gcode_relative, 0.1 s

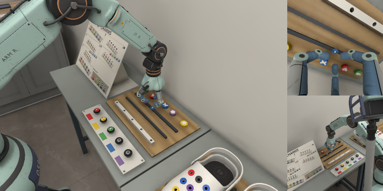R 569 90 46, -1 0 -100, -7 100 0, 30, tips 0 -23 132, 20 11 133, -20 11 133. Base. Camera 240 -521 640, 33 71 -63, 90 -43 -2

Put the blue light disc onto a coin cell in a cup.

G91 G1 X0.1 Y-0.1 Z-3.0 A0.0 B0.0 C0.0 S29.7
